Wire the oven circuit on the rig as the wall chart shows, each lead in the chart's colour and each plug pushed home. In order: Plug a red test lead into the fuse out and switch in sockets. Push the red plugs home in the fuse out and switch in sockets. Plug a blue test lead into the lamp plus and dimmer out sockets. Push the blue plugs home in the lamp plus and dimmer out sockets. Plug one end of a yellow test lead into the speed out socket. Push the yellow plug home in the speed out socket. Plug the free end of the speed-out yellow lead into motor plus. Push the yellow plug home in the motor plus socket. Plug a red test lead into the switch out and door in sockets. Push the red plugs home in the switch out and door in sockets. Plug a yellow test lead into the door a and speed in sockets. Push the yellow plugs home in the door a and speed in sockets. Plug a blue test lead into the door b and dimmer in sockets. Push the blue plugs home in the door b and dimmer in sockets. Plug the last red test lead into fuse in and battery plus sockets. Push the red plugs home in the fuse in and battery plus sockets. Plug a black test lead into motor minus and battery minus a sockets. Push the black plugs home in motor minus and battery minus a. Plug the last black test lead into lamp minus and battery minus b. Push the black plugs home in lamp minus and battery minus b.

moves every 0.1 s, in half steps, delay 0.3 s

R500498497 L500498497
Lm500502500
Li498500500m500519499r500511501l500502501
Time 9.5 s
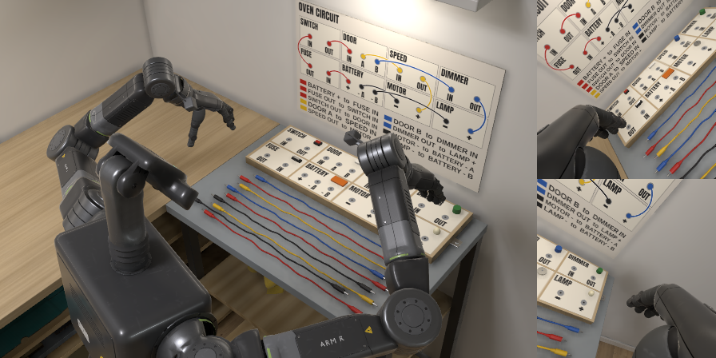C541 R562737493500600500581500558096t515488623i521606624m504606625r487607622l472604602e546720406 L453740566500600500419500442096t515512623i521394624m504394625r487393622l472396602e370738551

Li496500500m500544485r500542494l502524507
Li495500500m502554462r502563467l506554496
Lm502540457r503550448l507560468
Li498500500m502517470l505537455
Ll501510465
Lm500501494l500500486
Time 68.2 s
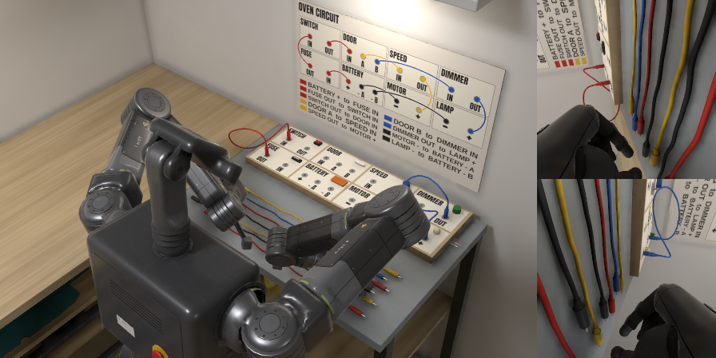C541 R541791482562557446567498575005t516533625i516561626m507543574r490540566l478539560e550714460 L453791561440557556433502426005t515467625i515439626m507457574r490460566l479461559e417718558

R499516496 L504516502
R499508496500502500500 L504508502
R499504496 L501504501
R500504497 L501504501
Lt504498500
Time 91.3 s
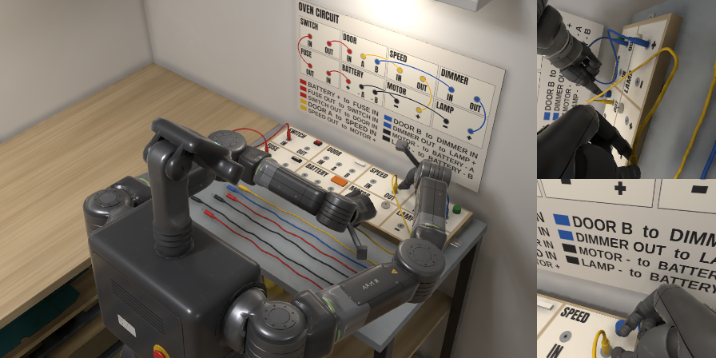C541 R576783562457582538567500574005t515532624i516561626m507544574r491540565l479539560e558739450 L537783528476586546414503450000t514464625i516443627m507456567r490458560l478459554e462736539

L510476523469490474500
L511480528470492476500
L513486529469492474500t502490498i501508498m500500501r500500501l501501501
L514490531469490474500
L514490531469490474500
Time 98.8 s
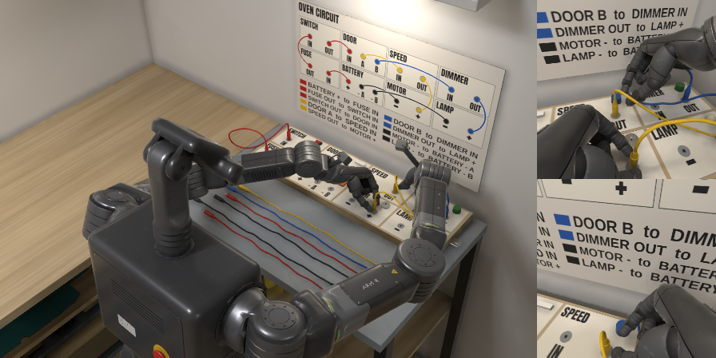C541 R576783562458582538567500574005t515532624i516561626m507544574r491540565l479539560e558739449 L553788549544580460433499425006t515468625i516437626m507456567r490458560l478460554e436760546

L500492500m500500502r500500502l500500502
L501484499m500500502
L503478497l501500502
L502476496m500500502
L500480497m500501501
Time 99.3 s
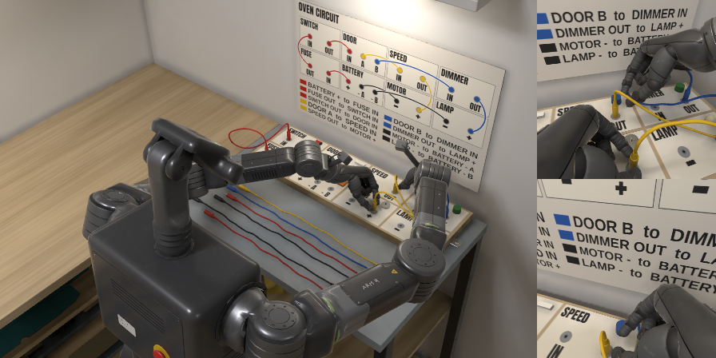C541 R576783562458582538567500574005t515532624i516561626m507544574r491540565l479539560e558739449 L553787549544580460433499425005t515467624i515439626m506456572r490460565l478460557e437760546

Lm500501501l500501501
L500494500
hold
hold
L497496497t500498500i500503500
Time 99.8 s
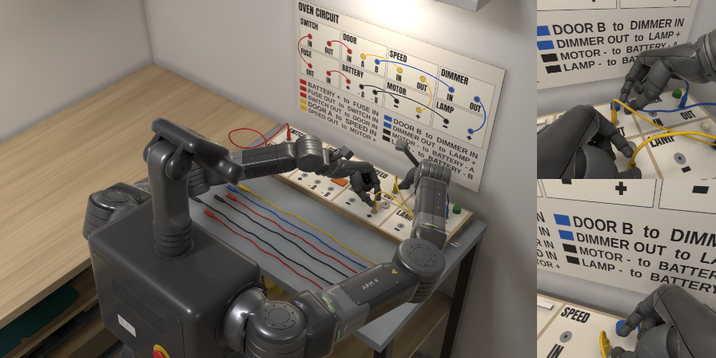C541 R576783562458582538567500574005t515532624i516561626m507544574r491540565l479539560e558739449 L554783549544580460433499425004t515467624i515439626m506456574r490460566l479461559e437758547

Lt500496500i501506500
Lt500496500i501506500
L499498499t500496500i501507500
Lt500496500
Lt500497499i500505498
Lt500494498i501507497m500500497r500500497l501499498
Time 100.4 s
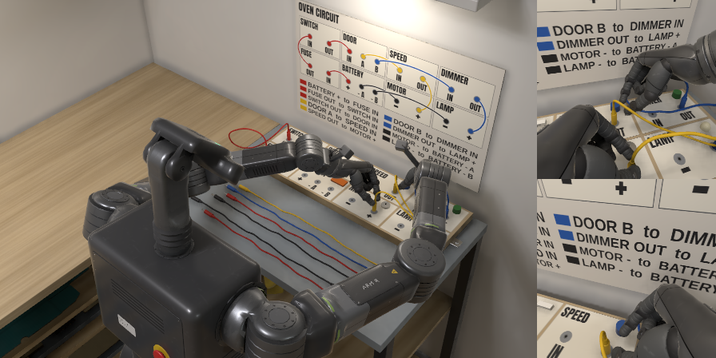C541 R576783562458582538567500574005t515532624i516561626m507544574r491540565l479539560e558739449 L554783549544580460433499425000t515464624i516443626m506456574r490460566l479461559e438758547

Lt500492498i501509497
Lm500500497r500500497l501500497
Lm500500497r500500497l500500498
Lm500500497l500500498
L499502499
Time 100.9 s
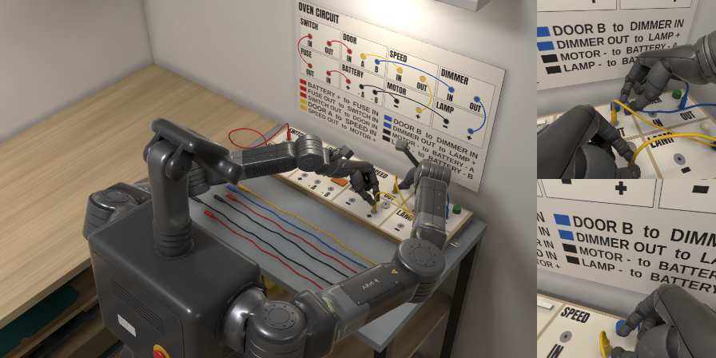C541 R576783562458582538567500574005t515532624i516561626m507544574r491540565l479539560e558739449 L554783549544580460433499425000t515463625i516446626m506456572r490460564l479461558e438758547

L497506500m500500497r500499498l500499498
L497512500
L496516501
L496520501
L496524501
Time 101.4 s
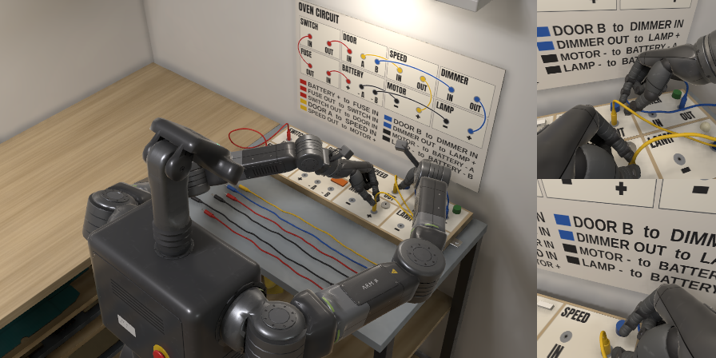C541 R576783562458582538567500574005t515532624i516561626m507544574r491540565l479539560e558739449 L554783549544580460433499425000t515463625i516446626m506456567r491459560l479460554e438758547

L496526498
L496530498
L496530498
hold
hold
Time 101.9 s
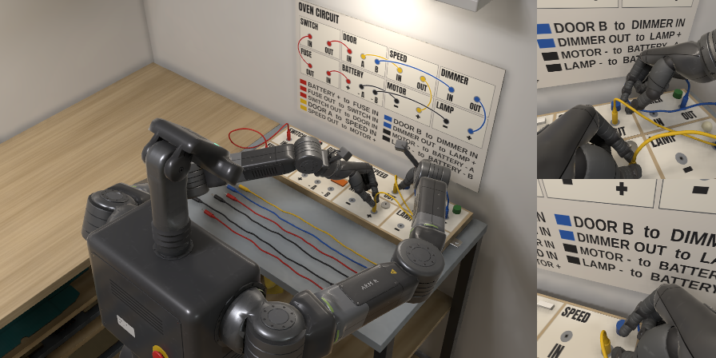C541 R575783562458582538567500574005t515532624i516561626m507544574r491540565l479539560e558739450 L554785549545580460433500425000t516464625i516446626m506456566r491459559l479460554e437759546

R500496500 L496520498t500496499i501504499
R500492500 L496516498t499500500i500501500
R499484499 L496508498t500501500i500499500
R499478499 L496500498t499502500i499498500
R497470497 L490488504i500499499
R495466494 L481478506t499501499i500497499
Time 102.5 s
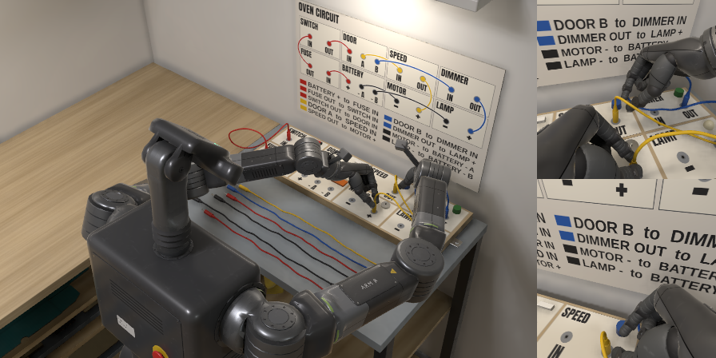C541 R575782562457582538567500574005t515532624i516561626m507544574r491540565l479539560e558739450 L554786549545580460433500425000t517465625i516445627m506456566r491459559l479460554e437759546

R485464484497500497500 L467470500503500503500t499503499i499492498m500500503r500500502l500500502
R473466470495500494500 L458464486505500506500t499501500i499493499m500500505r500500503l500500503
R459470451491500490500 L448456466511500509500t499500500m500500505r499500504e471474521
R448478436487500485500 L439450447515500514500i500499501m500501503
R443478427484500482500e528456448 L435448440517502519500m500500502r500500502l500500502
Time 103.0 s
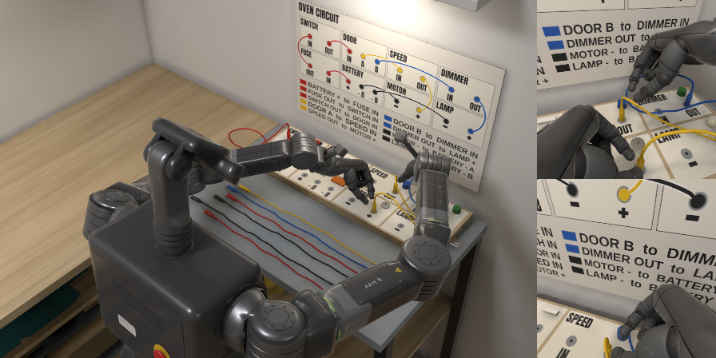C541 R574775560459583537567500574005t515532624i516561626m507544574r491540565l479539560e560736447 L549782550543581461434499425004t516468625i516441625m506456568r491459560l479460555e434758548

R445478423483500481500e522454453 L435452445519502521500i500501500m500500502r500500502
R455478422480500478500 L436460461521500524500
R463482420476500476500 L438466475524500527500l500501501
R469480420473500473500 L438472488524502530500m500500501r500501501
R472480418472500472500 L440476492525502531500
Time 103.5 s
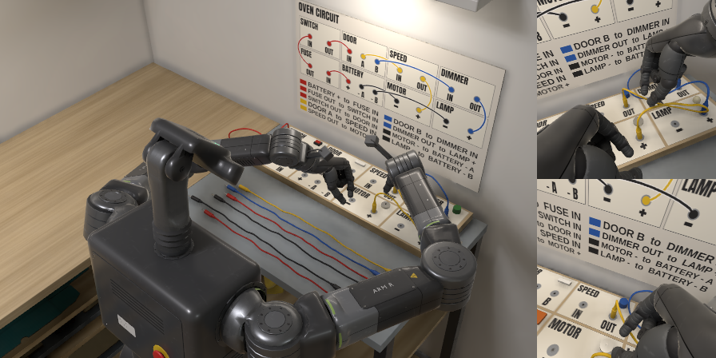C541 R562770543472592527567499574005t515532624i516561626m507544574r491540565l479539560e568726434 L533771538531591473433501425005t516468625i516439626m506457573r490459565l478460558e428751553

R472478418473500470500e501456483 L438478494527500530500l501501501
R473480416473500473500e498452486 L438478494527500530500
R476486419473500473500 L438484497527500530500
R480494421472500472500 L436494501527502530500e501464504
R487508423472500472500 L436506506527502530500e493454507
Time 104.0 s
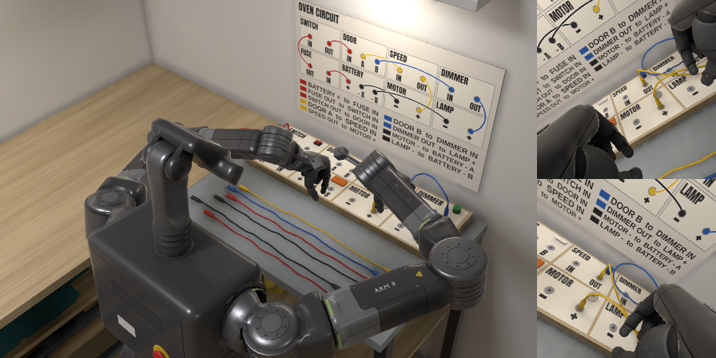C541 R556765522496600506568498573005t515532624i516561626m507544574r491540565l479539560e570715427 L516765537508600495434501425005t516468625i516439626m506457574r490460566l479461560e428741555

R493516423472500472500 L436514512527500530500e485442508
R497522422472500472500 L433522515527500530500e486438505
R499524423473500470500 L434524513527500530500e491442502
R499528423473502470500 L433528515527500530500e494446500
R497526425473502470500 L433526515525500528500e499446496
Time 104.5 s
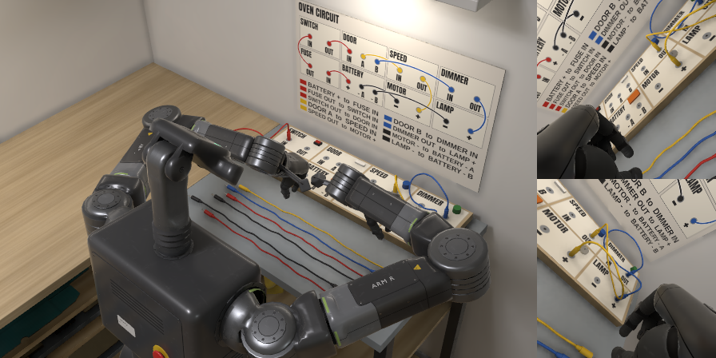C541 R553766501520596483568498574005t515532624i516561626m507544574r491540565l479539560e569708424 L499766539483597518433502426005t516468625i516439626m506457574r490460566l479461560e427729557

R497526425473500473500e492492518 L433526515525500528500e505448493
R497528425473500473500e486480526 L434530513527500530500e516452491
R500530431475502472500e484486536 L440532514527500527500e528460486
R500536441475502472500e482494551 L447538513527500527500e538466485
R502546458476500473500e475504562 L460544512524500527500e553484482
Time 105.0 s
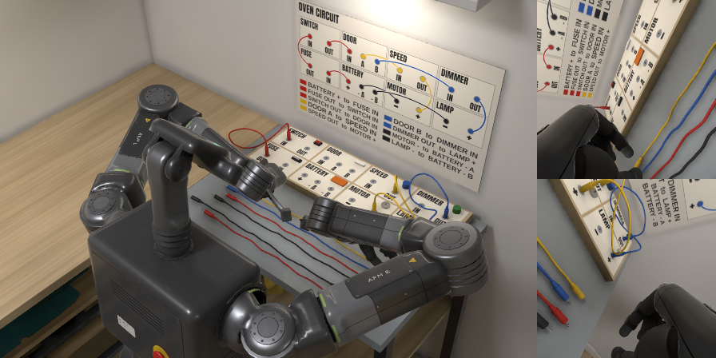C541 R554773481543582463567498574005t515532624i516561626m507544574r491540565l479539560e568706427 L481773544460582540432502427005t516468625i516439626m506457574r490460566l479461560e425715557

R504548475480500478500e474516564 L474548510521500524500e558510483
R504542486485502484500 L487542506515500516500e546524488
R502530493489502488500 L494530503509500510500
R499514496495500494500 L496514498505500506500
R497502497
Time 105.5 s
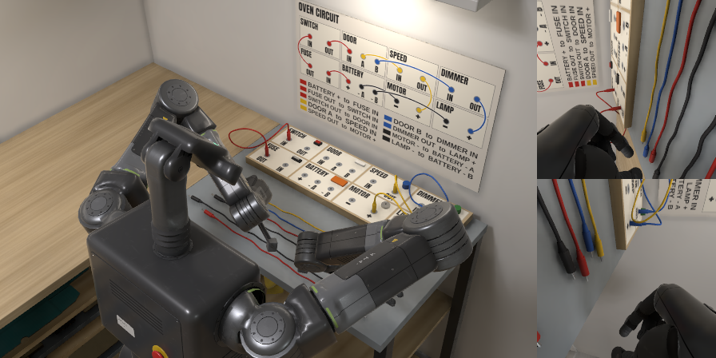C541 R555783469559562448567497574005t515532624i516561626m507544574r491540565l479539560e563705439 L470783548444561555431503427005t516468625i516439626m506457574r490460566l479461560e435710553

hold
hold
hold
hold
hold
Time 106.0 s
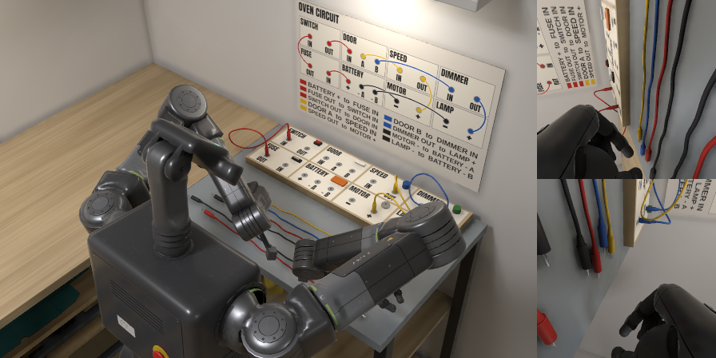C541 R556786468561558446567497574005t515532624i516561626m507544574r491540565l479539560e561709444 L469786549441557557431502427005t516468625i516439626m506457574r490460566l479461560e440713552

R501500499 L500498500
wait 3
B498504500
B492515500
B485528501
R489492502499500499500 B480538501
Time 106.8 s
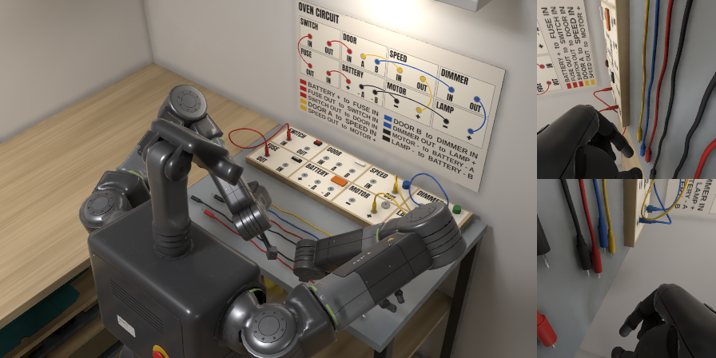C541 R556786468561558446567497574005t515532624i516561626m507544574r491540565l479539560e562709443 L470786549441557557431502427005t516468625i516439626m506457574r490460566l479461560e439713552

B479540502
B482533501
B490519501
hold
hold
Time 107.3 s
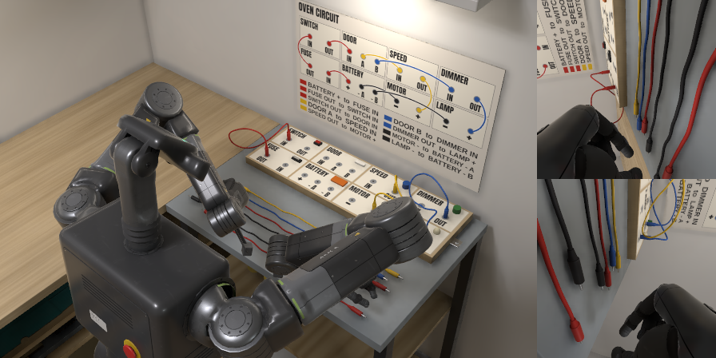C541 R538786473562557446567497574005t515532624i516561626m507544574r491540565l479539560e545709448 L452786553441558557432503427005t516468625i516439626m506457574r490460566l479461560e422713557

hold
hold
hold
hold
hold
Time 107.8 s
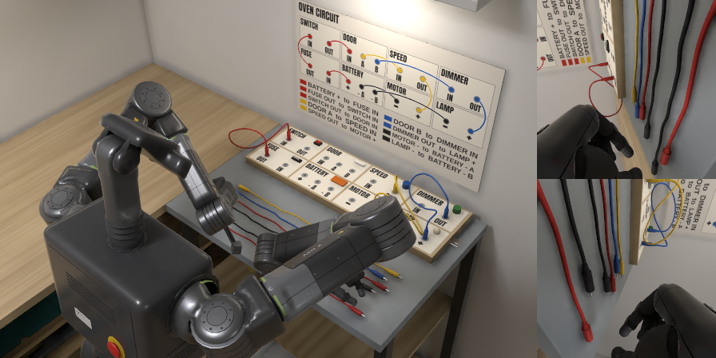C541 R535787474561558446567498574005t515532624i516561626m507544574r491540565l479539560e540709449 L449786554441557557432502427005t516468625i516439626m506457574r490460566l479461560e418713558

hold
R501506499 L500504497
R499512499 L497512497
R499524499 L497524497
R500534497500502500500 L499532496
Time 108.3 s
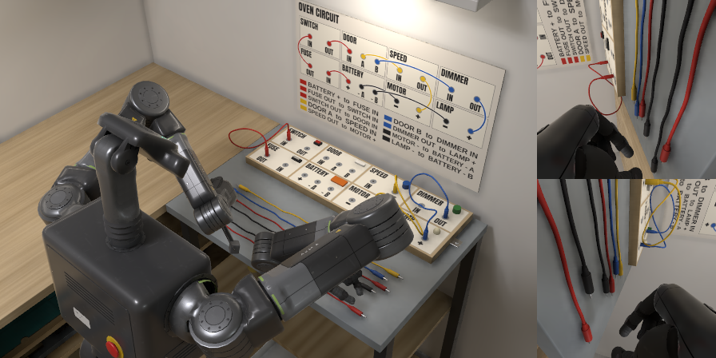C541 R534786474562557446567498574005t515532624i516561626m507544574r491540565l479539560e540709449 L447786554441557557432502427005t516468625i516439626m506457574r490460566l479461560e417713558

R500538497 L499536496
R500536497 L499534499
R499528499 L497528497
R499520499 L497520497
R499510499 L497510497
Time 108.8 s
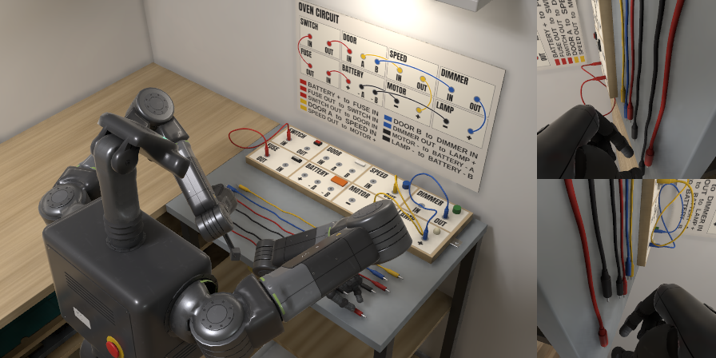C541 R534793474561557445568498573005t515532624i516561626m507544574r491540565l479539560e540714451 L447793554441557557432502427005t516468625i516439626m506457574r490460566l479461560e419718558

R499504499 L497504497
Rt501500500 L497502497500498500500
hold
hold
Rt501502500i500497500 Lt501497500i500504500
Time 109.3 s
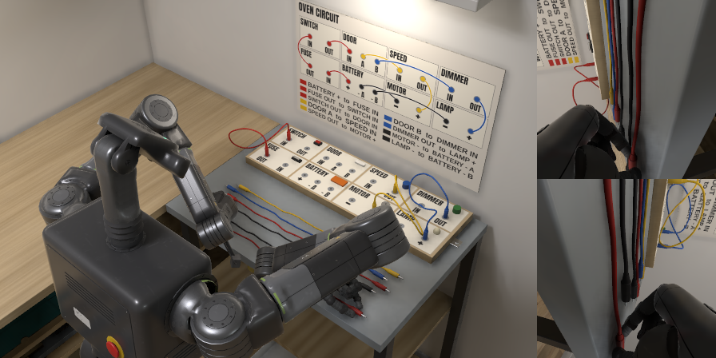C541 R534798474561557445568497573005t514532624i515561626m507544574r491540565l479539560e540718452 L447797554441557557432503427004t515467625i516439626m506457574r490460566l479461560e420722557

Rt501505500i501494500 Lt501495500i501506500
Li501507500
Rt501505500i501492499 Lt501494500i501508499
Rt501501500i501494499 Lt501497499i501507498
Rt501505498i501491497m500500499l500500499 Lt502492497i502510496m500500498r500499498l500499498
